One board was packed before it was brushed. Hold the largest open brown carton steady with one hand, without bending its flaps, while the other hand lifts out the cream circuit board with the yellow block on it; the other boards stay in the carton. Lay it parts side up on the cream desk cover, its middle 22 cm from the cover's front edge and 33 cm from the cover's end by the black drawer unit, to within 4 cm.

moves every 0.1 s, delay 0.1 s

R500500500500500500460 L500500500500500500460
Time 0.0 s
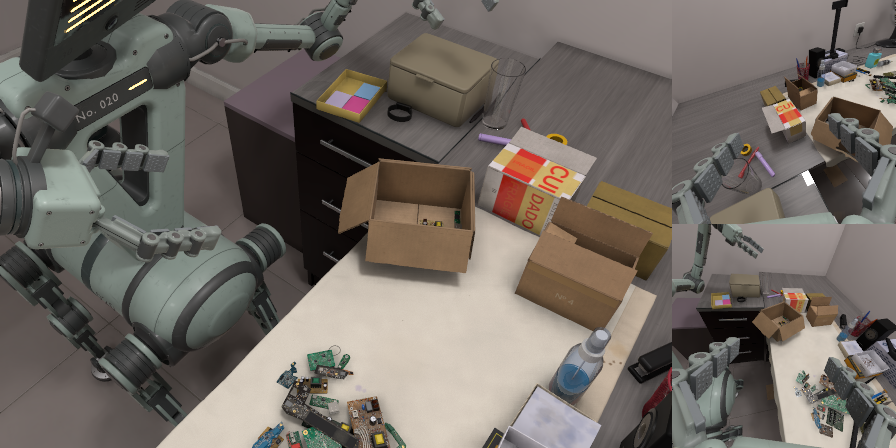C548 R461605353571550550555505417116e369642306 L555614468550544426419495442116e492662537

R503502503500501501460 L500502497501501500460
R509506508499503502460 L500505493502503500460
R518511515498505504500 L501509487504506501500
R526515522498507505500 L502514481507510501500
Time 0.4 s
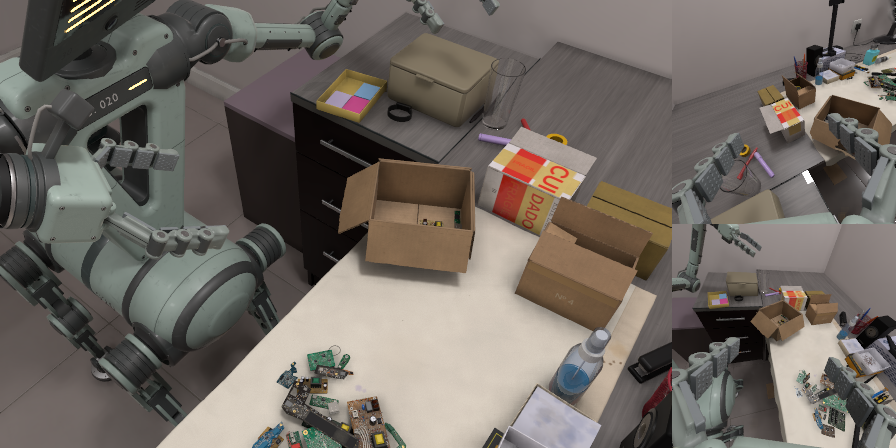C548 R465608357571554546552505414112e373641305 L555616464546547425416496446108e492661537

R531519526498509506460 L502517476509512501460
R533521529498510507460 L502518473509513501460
R534522530497510508460 L502519472509513501460
R535522530497510508461 L502520473510513502469
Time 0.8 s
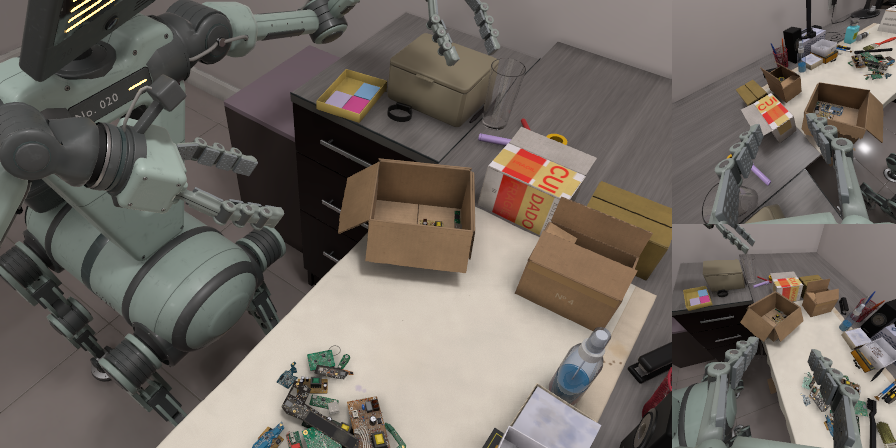C548 R478616367570562535540507409076e385637306 L556623454532557425408501461059e494653539

R535522530498510507500 L501519472510513501500
R535521530498510507500 L501519472509514501500
R535522530497510508500 L502519473509514501500
R535522530497511508500 L503519475509513501500e501414495
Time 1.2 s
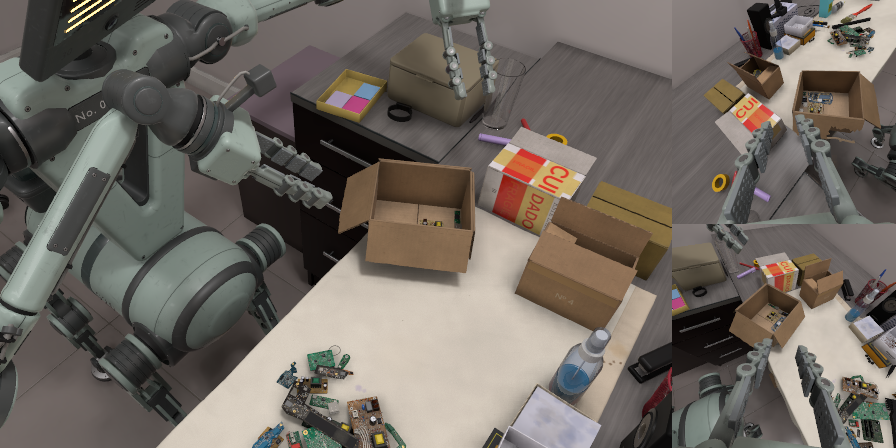C548 R496627382566573520523507403036e412629313 L556633440513571430401503484036e497624542

R534522530498511507500 L502519474509512501500e506420480
R534522530498510507500 L503519472509513501500e514439467
R535522531497510508500 L503519473509513501500
R535522531497510508500 L502518475508512501500
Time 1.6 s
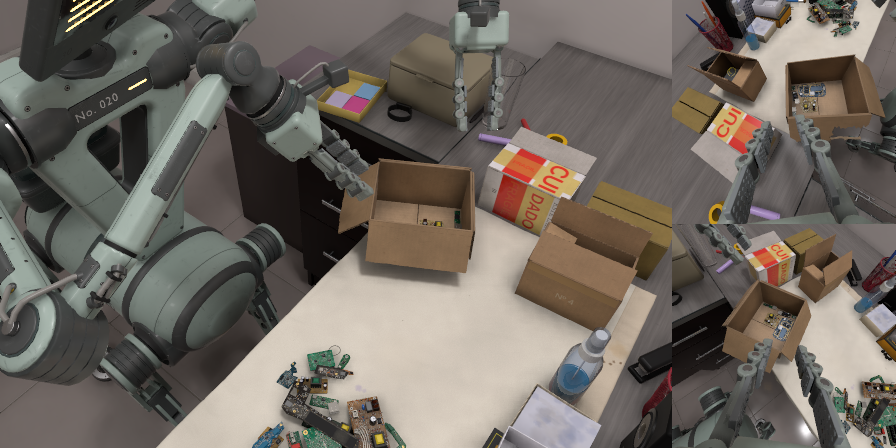C548 R509635394560580509508505400036e428625323 L557641430501579439400502502036e500599534

R534520529498510507500 L501513479507510501500
R532520527498509506500 L500509485505507500500
R526516523498508505500 L500505491502504500500
R518511517499506504500 L500502497500501500500
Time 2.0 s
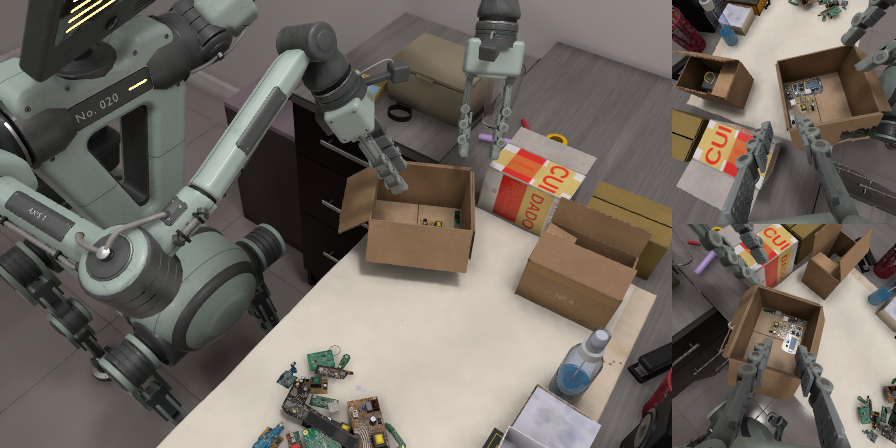C548 R525645407550587496492500400036e447620345 L558647422491585448401500516036e507589518

R510506509
R503503503500501500500
hold
hold
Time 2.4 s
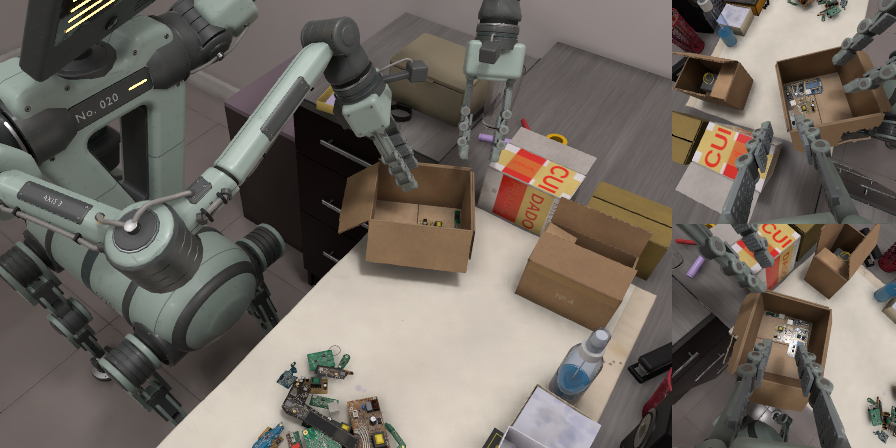C548 R527647410548588494489500401036e449620348 L558647422492585448401500515036e507589518

R501501500 L500501499
R504506500 L499507496
R508514500 L497514492
R513524499 L496522488
R517532499 L496526486
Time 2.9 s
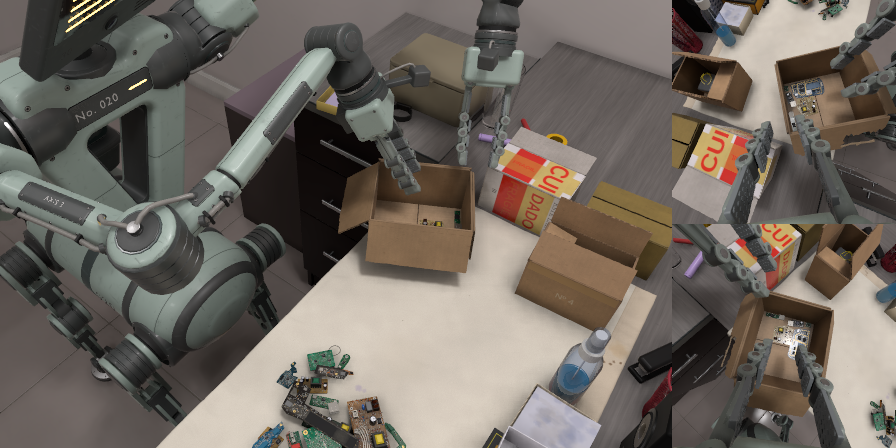C548 R530651410548588494489500401036e450623349 L557651419492585448401500515036e509589516

R518535498500499499500 L497523487
R517534498 L498517490
R513526499 L499509495
R509518500
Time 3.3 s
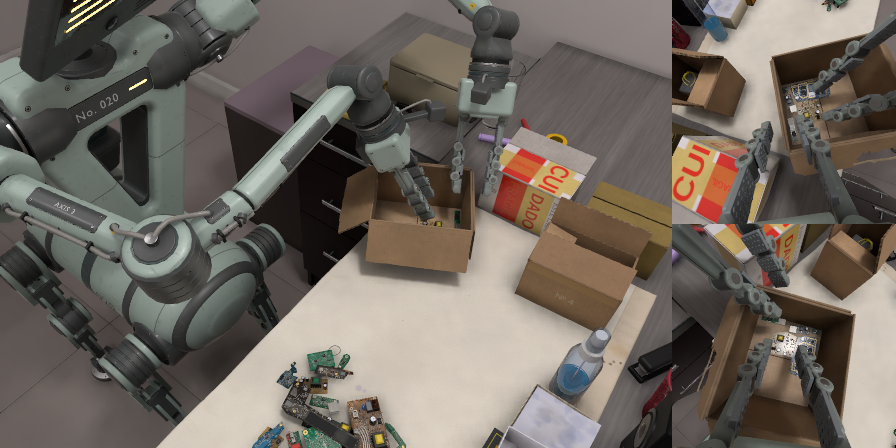C548 R537666409548587495490500401036e451630351 L556660414492585448401500515036e511590513

R504509500
hold
hold
L500500500
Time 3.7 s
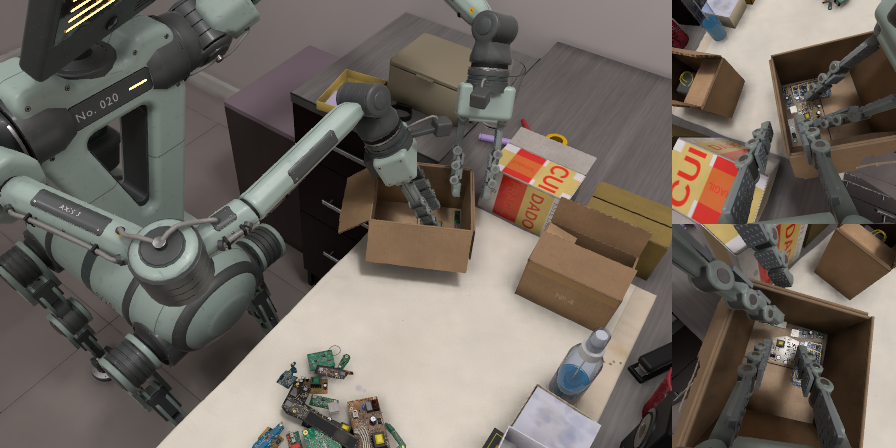C548 R539669409549587495490500401036e451631352 L556660414492585448401500515036e511590513

R501500500 L500500500500500500472
R502503500
R504507500
R505509499
R505509499
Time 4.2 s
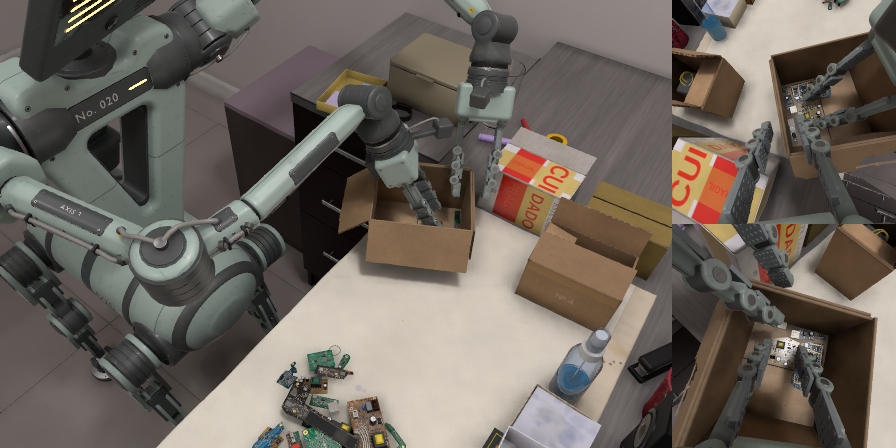C548 R540671409549587495490500401036e451632352 L556660414492585448401500515034e511590513

R504509500501501501500
R504508500
R502504500500500500500
R500501500
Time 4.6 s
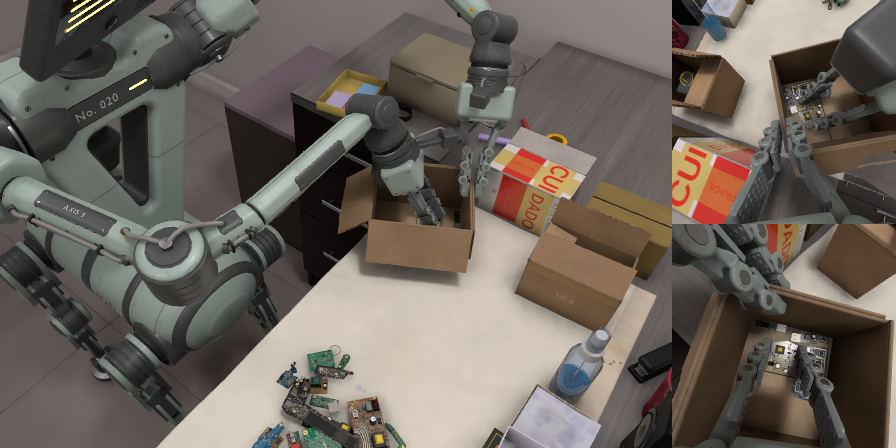C548 R542675408548588495489501401036e452634353 L556660414492585448401500515008e511590513

hold
hold
R500500500500500500484
hold
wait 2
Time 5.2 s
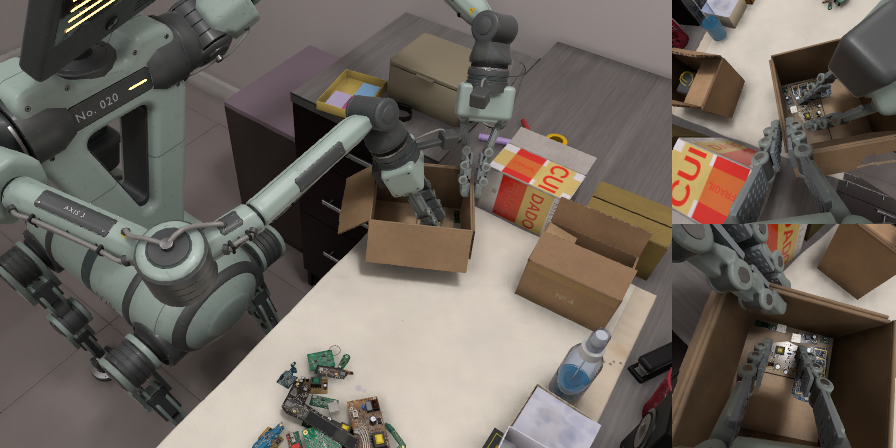C548 R542675408548588495489500401035e452634353 L556660414492585448401500516008e511590513

hold
hold
hold
R500500500500500500494
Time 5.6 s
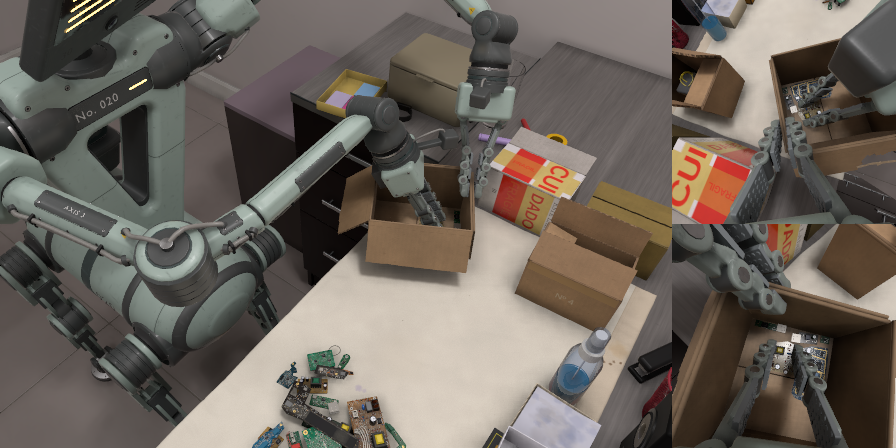C548 R542675408548588495489500401025e452634353 L556660414492585448401500515008e511590513

hold
hold
R497492500
R493484501
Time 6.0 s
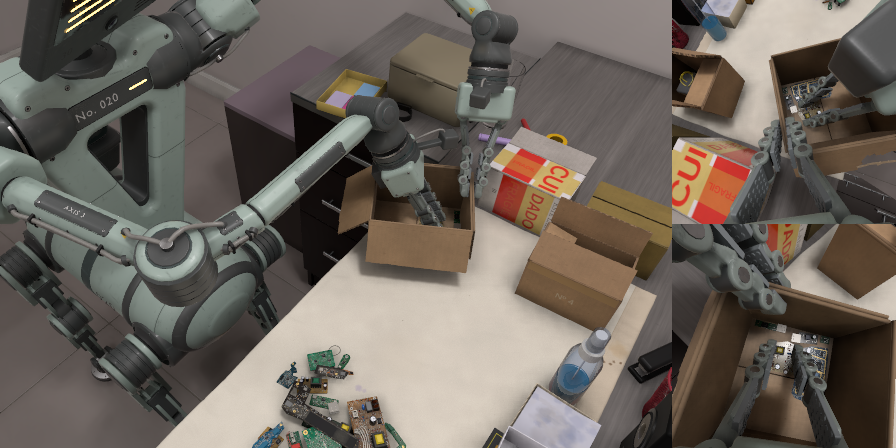C548 R542675408548588495489500401025e452634353 L556660414492585448401500516008e511590513

R489475501
R486467501e498488495
R483458501500499500500
R480455500
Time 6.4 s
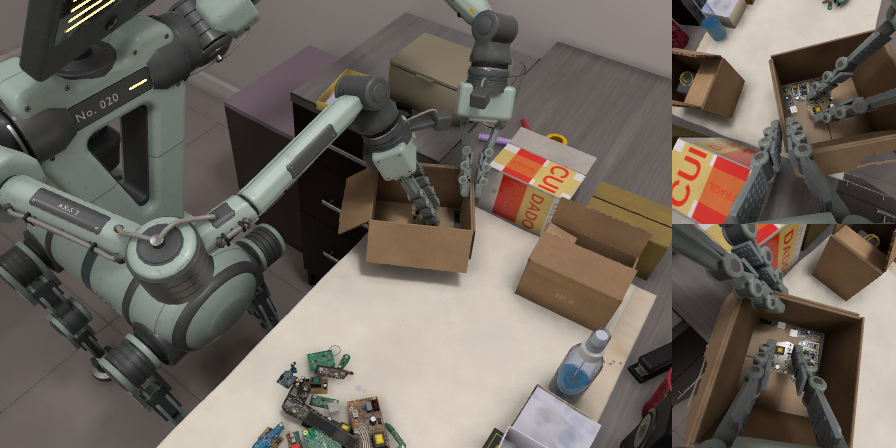C548 R538664409548587495489500401025e451629351 L556660414492585448401500515008e511590513

R482456491500498501500
R485462479500497501500
R494477464500495500500
R502492452500494500500
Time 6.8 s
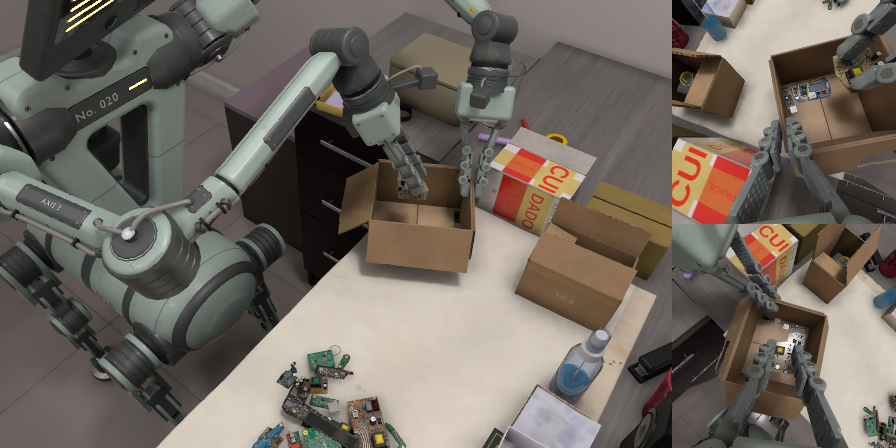C548 R530645405548588497492500400025e448621346 L556660414492585448401500515008e511590513

R506501447500493500500 L500500499
R506503446500493500500
R506503448500494500500
R506503448499494500500
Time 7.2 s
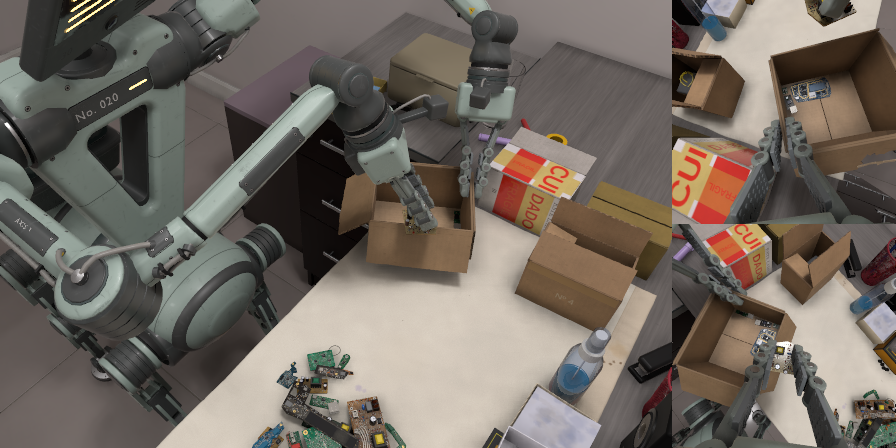C548 R531644383548587502503501400025e439623333 L556660414492585448401500515008e511590513

R506504448499494500500
R506504447500494500500
R506509449500493500500
R505518455499493499500
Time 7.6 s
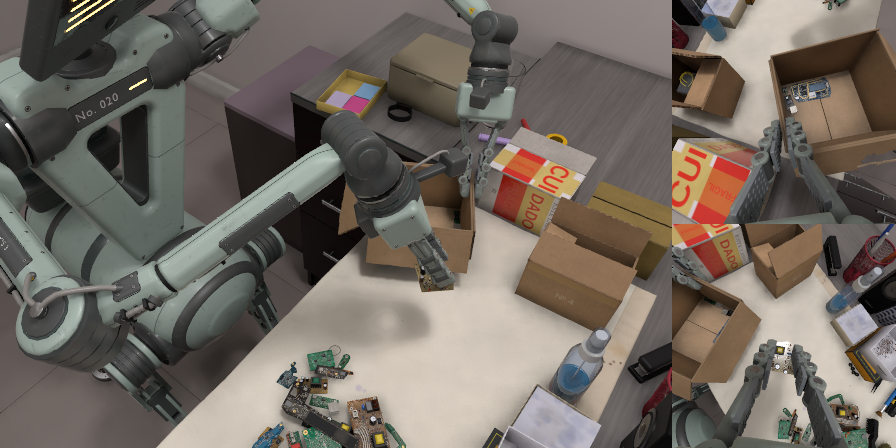C548 R534646356547588508514501401025e430626325 L556660414492585448401500515008e511590513

R503533468499495499500
R501544481500497500500
R500545490500497500500
R500539495499498500500
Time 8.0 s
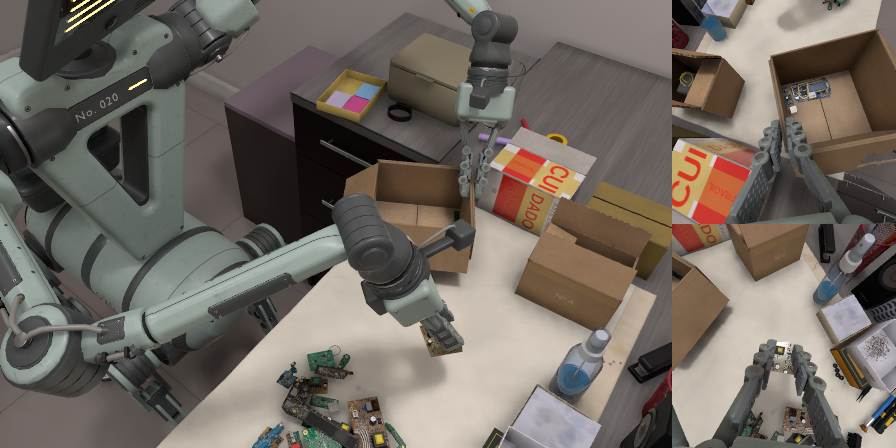C548 R535659344547587511521501402025e427632322 L556660414492585448401500515008e511590513

R500529498499499500500
R500520500500499500500
R499515499
R499513499
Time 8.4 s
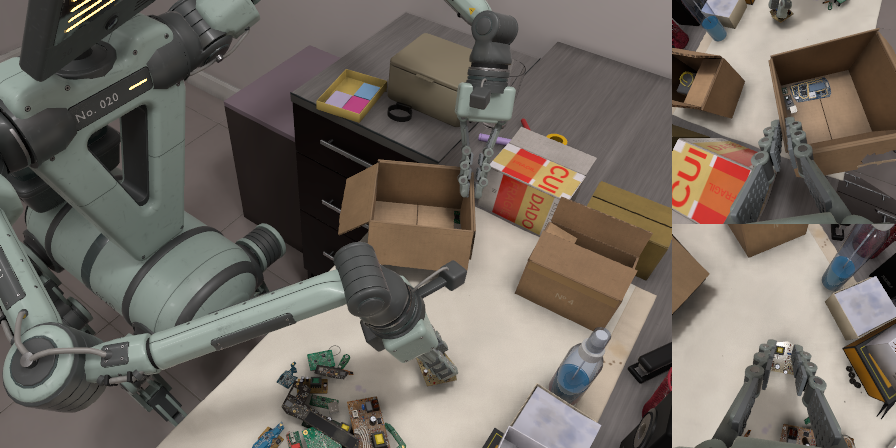C548 R535673343547587512524500403025e424640322 L556660414492585448401500515008e511590513

R500508500
hold
hold
R500501500500500500513 L500500500500500500528
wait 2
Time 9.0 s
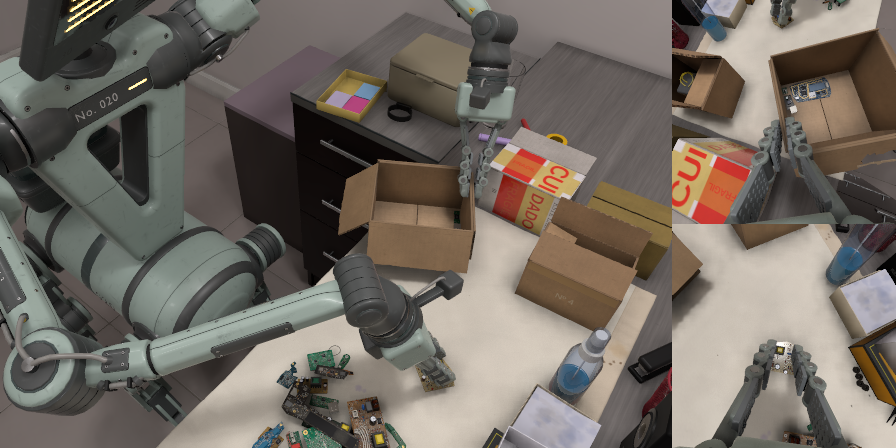C548 R535676343547587512524500403025e424641322 L556660414492585448401500515008e511590513

hold
hold
hold
hold
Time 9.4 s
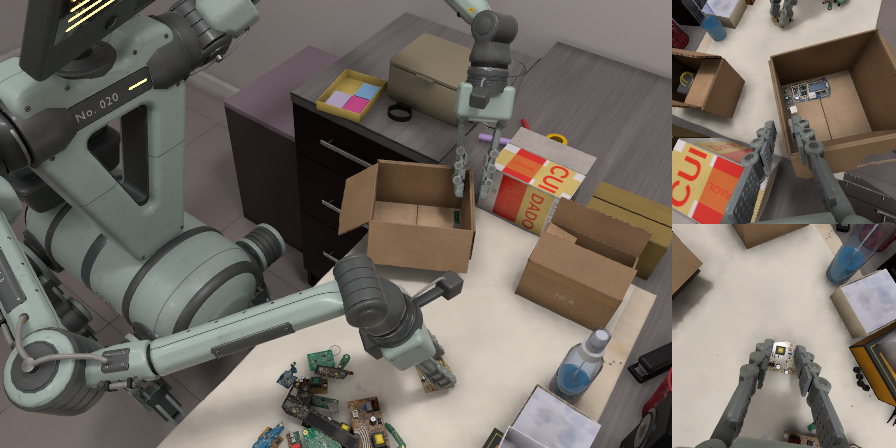C548 R535676343547587512524500403038e424641322 L556660414492585448401500515036e511590513

hold
R500499500 L500499501
R498495500 L501495503
R495488499 L501490507
R491478497 L502481512
